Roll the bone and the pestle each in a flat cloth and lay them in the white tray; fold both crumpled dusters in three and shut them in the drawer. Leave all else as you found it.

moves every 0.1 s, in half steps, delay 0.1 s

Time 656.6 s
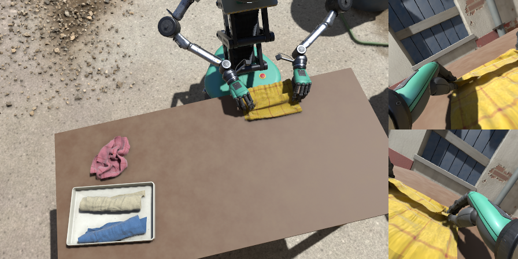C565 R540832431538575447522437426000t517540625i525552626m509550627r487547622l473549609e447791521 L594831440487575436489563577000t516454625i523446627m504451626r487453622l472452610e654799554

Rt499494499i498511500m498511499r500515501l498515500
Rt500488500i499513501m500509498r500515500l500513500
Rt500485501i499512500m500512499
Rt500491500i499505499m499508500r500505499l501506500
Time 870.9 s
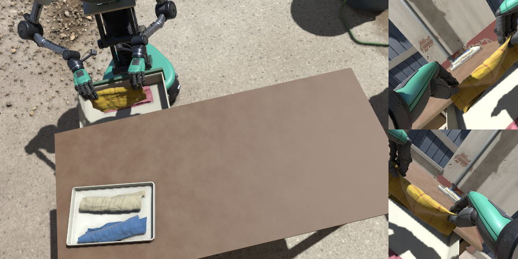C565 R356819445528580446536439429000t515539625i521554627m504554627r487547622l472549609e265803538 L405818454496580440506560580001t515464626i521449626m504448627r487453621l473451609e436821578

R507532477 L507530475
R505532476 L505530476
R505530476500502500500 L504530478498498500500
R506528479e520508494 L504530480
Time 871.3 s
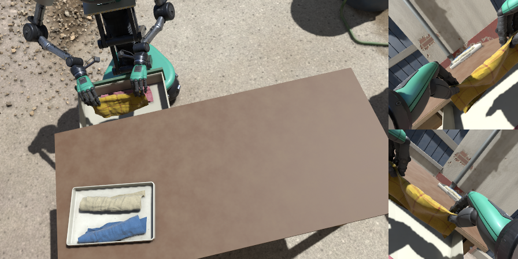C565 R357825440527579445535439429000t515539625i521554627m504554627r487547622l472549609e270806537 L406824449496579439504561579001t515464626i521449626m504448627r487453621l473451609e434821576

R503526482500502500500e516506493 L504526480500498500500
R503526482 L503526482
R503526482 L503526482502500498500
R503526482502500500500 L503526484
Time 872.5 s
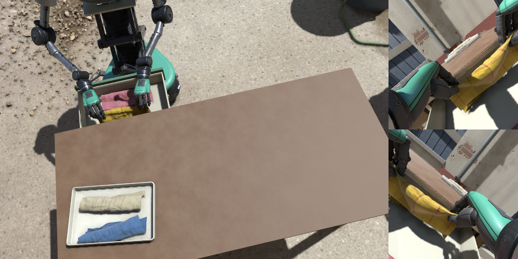C565 R359842431525581447535442427000t515539625i521554627m504554627r487547622l472549609e279810535 L408841441498581442504558581001t515464626i521449626m504448627r487453621l473451609e432820571

R500510500502500500500 L500508500
hold
L500500500
hold
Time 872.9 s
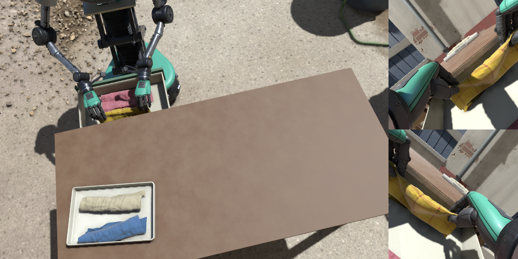C565 R359844431525582448535443426000t515539625i521554627m504554627r487547622l472549609e279810535 L408843441498582442504558582001t515464626i521449626m504448627r487453621l473451609e432820570

R500498500
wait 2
R500502502 L500502502502500500500
R499504504502500500500 L499504504
R499510506504500503500 L499510506504500499500
R498514508507500503500 L498514510506500499500
R498518512509500504500 L498518512510500500500
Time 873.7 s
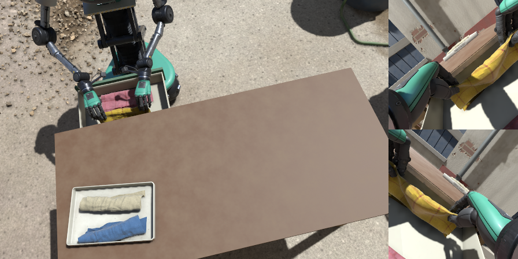C565 R359845432524583449536444425000t515539625i521554627m504554627r487547622l472549609e279810535 L408844441498583444504556583001t515464626i521449626m504448627r487453621l473451609e432820570

R497520514511500504500 L497520514512500500500
R499520516511500506500 L497520514513500498500
R499520516513500507500 L497520516515500499500
R499522516513500507500 L497520516515500499500
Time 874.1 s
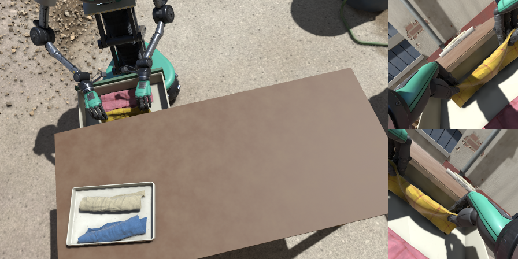C565 R358850435522587455537450422000t515539625i521554627m504554627r487547622l472549609e278808533 L407848444498587450504550587001t515464626i521449626m504448627r487453621l473451609e433820571

R497522514513500507500 L497520516516500499500
R497522514515500507500 L497522516516500499500
R497522514515500507500 L497522514516500499500
R499522514515500507500 L497522514516500499500
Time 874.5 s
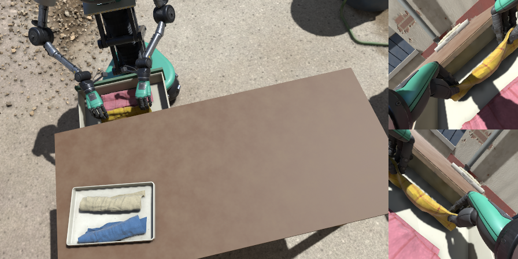C565 R358854438517591464539460417000t515539625i521554627m504554627r487547622l472549609e277807532 L407853447499592460504540591001t515464626i521449626m504448627r487453621l473451609e435819570

R499522516515500507500 L497522514516500499500
R499522514517500507500 L497522514516500499500
R498520512517500507500e501486482 L498522512516500499500
R500518512515500507500e501488484 L498520512516500499500
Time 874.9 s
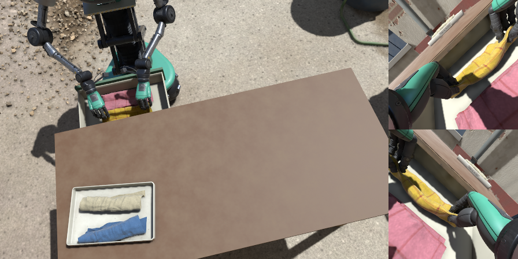C565 R357859441513596474541471414000t515539625i521554627m504554627r487547622l472549609e277805529 L406858451499596471504529595001t515464626i521449626m504448627r487453621l473451609e435819569

R498516510511500506500 L498518510514500501500
R498514508507500505500 L497512507510500500500
R499508504506500503500 L499506504
hold
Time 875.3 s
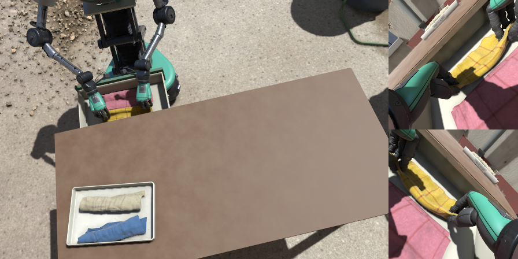C565 R357863443509598481542480412000t515539625i521554627m504554627r487547622l472549609e278804527 L406862453499598480504520598001t515464626i521449626m504448627r487453621l473451609e435818567

L500500500502500500500
hold
hold
L500500502
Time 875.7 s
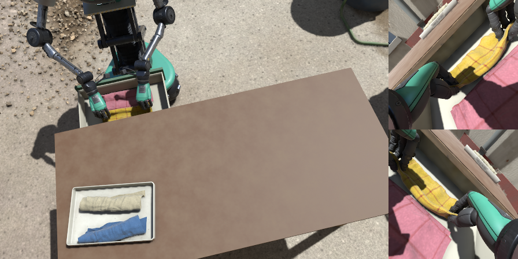C565 R357863444508598483542481411000t515539625i521554627m504554627r487547622l472549609e278804527 L406862453499598481504519598001t515464626i521449626m504448627r487453621l473451609e435818567

Rt501515495i499492497m500496497r500503500l499502501 Lt501485495i499507497m500503497r500498501l499497501
R500498502t501500499i500504500m500507499r500510501l498511502 Lt500499498i500494501m500491500r499489501l497490502
Rt500484499i500520500m500520500r499527502l499523501 L500498500t500514499i500479501m500479499r499479501l497476502
R500498502502500500500t501479499m500521499r499526500l500524500 L500496500t500519499i500478500m501477499r500477500l501478500
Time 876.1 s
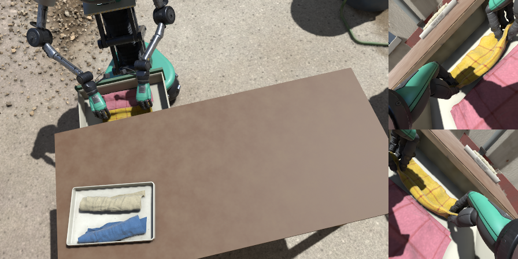C565 R357863444508598483542481411002t515539625i521555627m504556626r487551622l471553610e278804527 L406862453499598481504519598002t515465625i521449626m503446626r487449622l472448610e435818567

R500496500t500479499i500515499m500516499r501518499l501515499 L500496500502500500500t500518500i500479498l502483499
R500494500504500503500t500489500i500508499r501508498l502508499 L500496502504500499500t500509500m500492500r501491499
R500496502m500502500r501503499l502505499 L500496502504500499500r501494499l501494499
R500496502504500503500l501504499 L500496502504500501500m500499500
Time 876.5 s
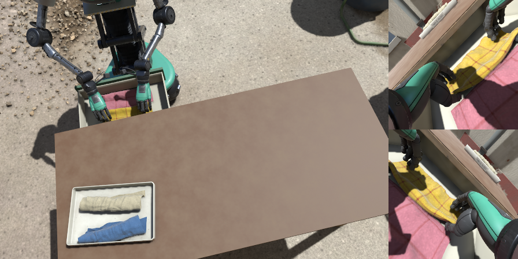C565 R357863444508598484542483411044t515517624i521575626m504577625r487577622l472576610e278803526 L406861453499598483504517598044t515483625i521425625m504424625r487427622l472424610e435818566

R500496502 L500496502504500501500r500497500
R500494500504500501500 L500496502
R500496502 L500494502502500498500
R500496500 L500494500502500500500
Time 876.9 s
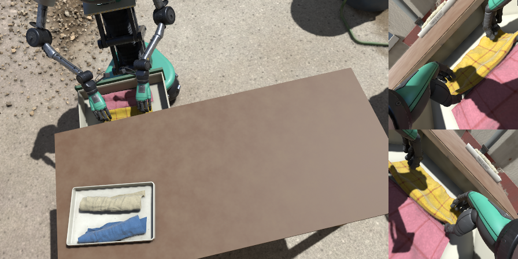C565 R357862444507599487542485411046t515516625i521577626m504577625r487578622l473580609e278803526 L405861454499599485504515599046t515484625i521423625m504423625r488422622l473421609e435818566

R500496502502500502500 L500494500504500501500
R500494502504500503500 L500496500
R500494502 L500496502502500498500
R500496502504500501500 L500496502502500498500
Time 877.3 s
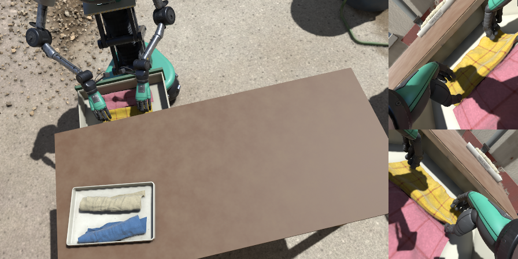C565 R357861445505599488542487410046t515516625i521577626m504577625r487578622l472580609e278802525 L405860454499599487504513599046t515484625i521423625m504423625r488422622l473420609e435817565

R500496500 L500494502
R500496500 L500496500502500500500
L500498500
R500498502502500500500 L500498500502500500500
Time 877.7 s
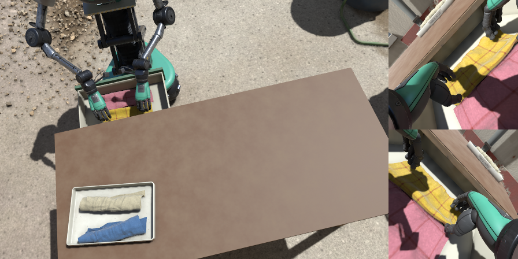C565 R357860445505599490542489410046t515516625i521577626m504577625r487578622l472580609e278801524 L405859454500599488504512599046t515484625i521423625m504423625r488422622l473420609e435817564

R500498500
R500498500
hold
hold
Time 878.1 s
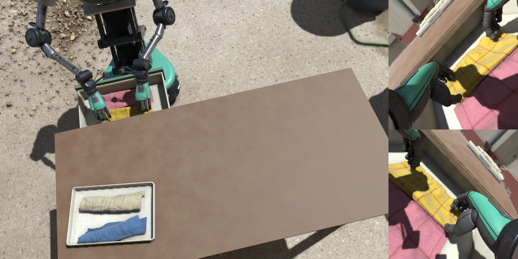C565 R357860445505599491543490410046t515516625i521577626m504577625r487578622l472580609e278801524 L405859454500599489504511599046t515484625i521423625m504423625r488422622l473420609e435817564

R500496500 L500496502
R500494500 L500494502
R500490502 L500490502
R500486502 L500488502
R500482502 L500482502
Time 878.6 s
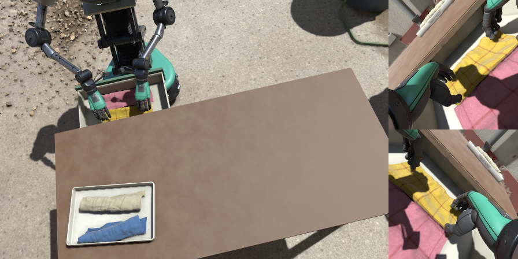C565 R357859445505599491542490410046t515516625i521577626m504577625r487578622l472580609e278801524 L405858455500599489504511599046t515484625i521423625m504423625r488422622l473420609e435817564

R500478502 L500478502
R499474504 L500472502
R499468506 L499470504
R499464506 L499464506
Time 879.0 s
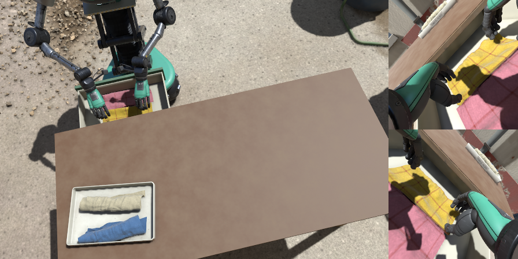C565 R356855446505599491542490410046t515516625i521577626m504577625r487578622l472580609e277800524 L405854455500599489504511599046t515484625i521423625m504423625r488422622l473420609e436817564

R499460506 L501458506
R499456506 L501454506
R499454506 L499454506
R499456506 L499458504e510492490
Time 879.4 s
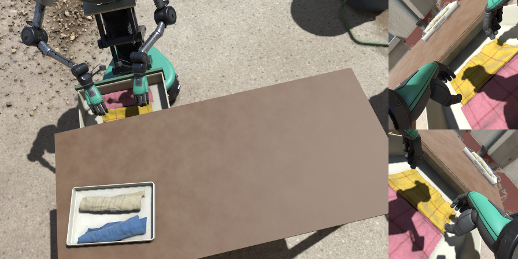C565 R356847447505599491542490410046t515516625i521577626m504577625r487578622l472580609e275798523 L405846456500599489504511599046t515484625i521423625m504423625r488422622l473420609e437816564

R499464504e489484492 L499464504
R499476504 L499474504
R500484502 L500484502
L500492500
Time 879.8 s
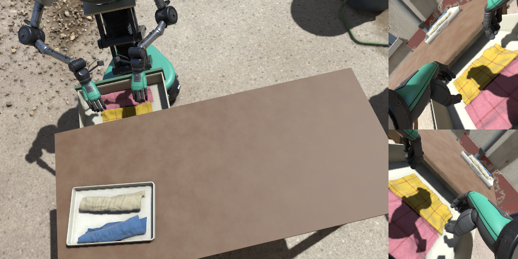C565 R356840448505599491542489410046t515516625i521577626m504577625r487578622l472580609e273795522 L405839457500599489504511599046t515484625i521423625m504423625r488422622l473420609e438815562

hold
hold
hold
R499494504498500500500t500506500i500494500m500495500r500495500l500495500 L502494502t500505500i500495500m500495500r500495500l500494500
R498488508496500499500 L501488504t500511500i500489500m500489500r500489500l500489499
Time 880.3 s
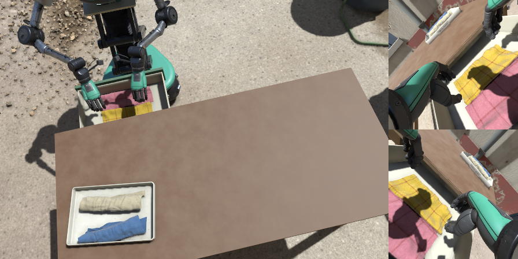C565 R356839448505599491542490410046t515516625i521577626m504577625r487578622l472580609e273795522 L405838457500599489504511599046t515484625i521423625m504423625r488422622l473420609e439815562

R495480515494502499500t500506500i500493500m500495500r500495500l500495500 L505480507498500500500t500515500i500484500m500485500r500485500l500486498
R492472523493504497500t500505500i500493500m500495500r500495500l500495500 L506472509t500512500m500488500r500488500l500490498
R492464533491504496500t500505500i500493500m500495500r500495500l500495500 L508462514496500501500
R488462539489506496500t500505500i500493500m500495500r500495500l500495500 L509458516496502501500
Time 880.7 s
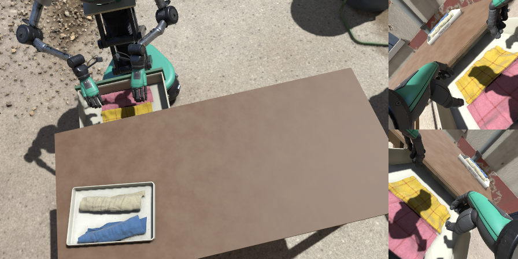C565 R355836450506599487541486410032t515523625i521569626m504571625r487572622l472573609e270795524 L406834458500599488504512599075t515498625i521407625m504408625r488407622l472405607e440815562

R488468551489506494500t500505500i500493500m500495500r500495500l500495500 L513458519494502501500
R486478560489506494500t500505500i500493500m500495500r500495500l500495500 L517462520494500499500
R484486570489506496500t500505500i500493500m500495500r500495500l500495500 L518464522494500501500
R481492576489508496500t500506500i500493500m500494500r500495500l500495500 L518466522494500501500
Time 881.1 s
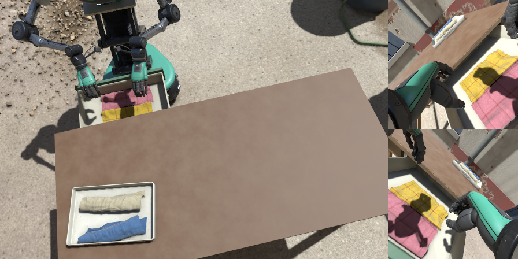C565 R353829460509597479537477410018t515529625i521560626m504565626r487565622l472567609e263795530 L408826462499599484505516599080t515501625i521406625m504406625r488405622l473406607e443814565

R483500578491508496500t500506500i500492500m500494500r500495500l500495500e463494542 L520468524492500500500
R483506578491508496500t500506500m500494500r500495500l500495500 L519470526492500500500
R485514577490508498500t500506500m500494500r500495500l500495500 L522470525492500500500
R485524577490508498500t500506500m500494500r500495500l500495500 L522474525494500501500
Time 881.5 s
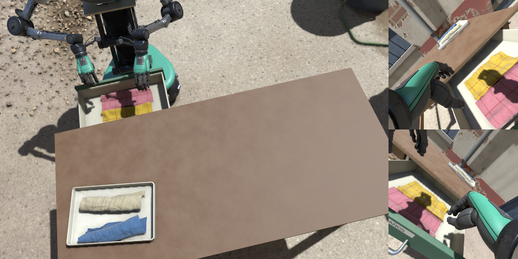C565 R349828475511595471531469410004t515536625i521551626m504557626r487559622l472560609e255794538 L412819466499598479505521598080t515501625i521406625m504406625r488405622l473406607e447814570

R486530573491508496500m500497500r500494500l500494500 L522474525494500501500
R485534566491508496500t500507498i500498499m500498499r500495500 L520476524494500501500
R489542555488508498500t500506498i500498499 L520478522492500500500
R492550541486508497500t500505498i500499499e499516535 L518482522492500500500
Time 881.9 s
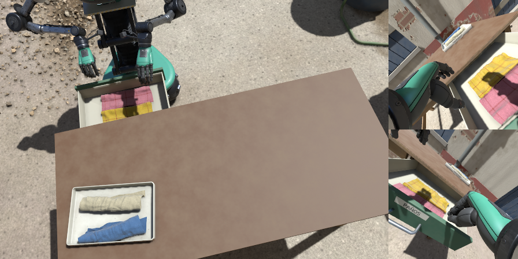C565 R346834489511592463525462411000t515540625i521550625m504552625r487552622l472554609e251795548 L416814471499597474505526596080t515501625i521406625m504406625r488405622l473406607e450814575

R496558530486508497500e506520530 L517484520492500498500
R496560520484506497500e511522527 L515484517494500499500
R498560512484506497500 L513488515496500501500
R499558506485504495500 L511488514496500501500
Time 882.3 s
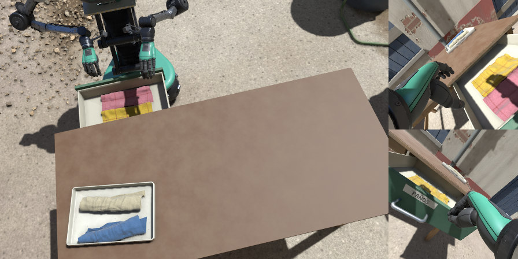C565 R345845495511588454520453414000t514540625i521549625m504552625r487551622l472553609e252799555 L420811475499595469505531595080t515501625i521406625m504406625r488405622l473406607e453813581

R502556498487502495500 L510492512
R503554496486502497500 L508492510498500500500
R503546494488502498500 L507494507
R503538496490500498500 L505494507
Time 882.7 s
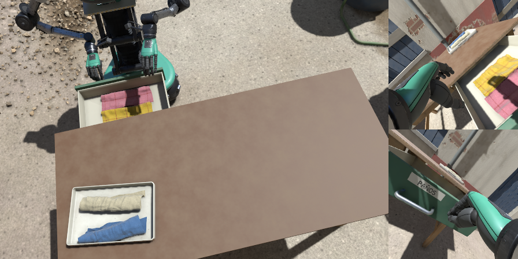C565 R345856495512583445517444419000t514540625i521549625m504552625r487551622l472553609e256804559 L422809477498594466505534594080t515501625i521406625m504406625r488405622l473406607e455813584

R501528496492500498500 L505496505
R500518498t501504498i500501500 L504498503498500500500
hold
R500502500498500500500t501505498m500499500 L500498500
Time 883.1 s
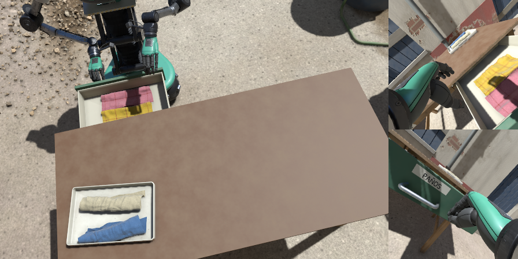C565 R346862495513579440516439423000t514539625i521549625m504552625r487551622l472553609e258807560 L423808478498594466505534594080t515501625i521406625m504406625r488405622l473406607e456813585

hold
hold
hold
R500498498
R501498496t500505499
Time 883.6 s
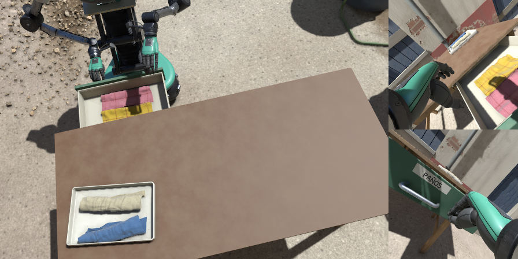C565 R346862495513579439516438423000t514539624i521549625m504551625r487551622l472553609e259807560 L423808478498594466505534594080t515501625i521406625m504406625r488405622l473406607e456813585

R501498494
R502500492
R502500490t501505498
R502500488
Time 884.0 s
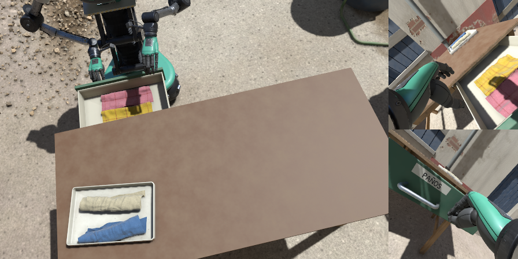C565 R346862494513579439516438423000t514540624i521549625m504551625r487551622l472553609e259807560 L423808478498594466505534594080t515501625i521406625m504406625r488405622l473406607e456813585

R503500486
R503500482
R504498478t501504499
R506498471498500500500e509502483
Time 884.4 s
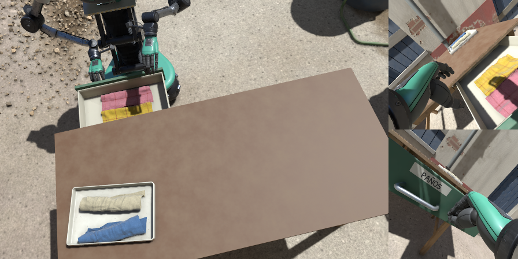C565 R347862491513579440516438423000t514539624i521549625m504548624r487551622l472553609e260808559 L423808478498594466505535594080t515501625i521406625m504406625r488405622l473406607e456813585

R505500462496500499500e512504480
R506500456496500499500t500505498m500505502
R509500455496500499500
R509500455496500499500
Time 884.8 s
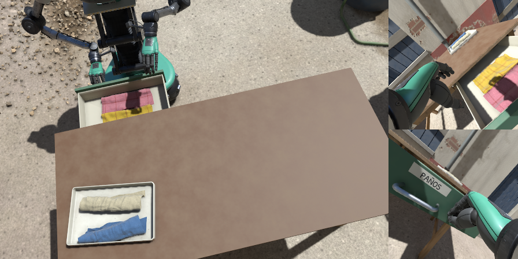C565 R348862486513577438515436424000t514538624i521548625m504546623r487551622l472553609e262808556 L423808478499594465505535594080t515501625i521406625m504406625r488405622l473406607e456813585

R509500455494500499500
R509500455494500499500
R509500455494500499500
R509500455
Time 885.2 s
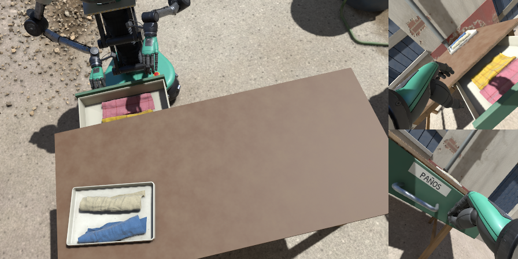C565 R349862478513575435515434427000t514538624i521548625m504546622r487551622l472553609e265810554 L422808478499594465505535594080t515501625i521406625m504406625r488405622l473406607e456813585

R509500455496500499500
R509498455496500499500
R509498455494500499500
R509498455494498499500e517502475
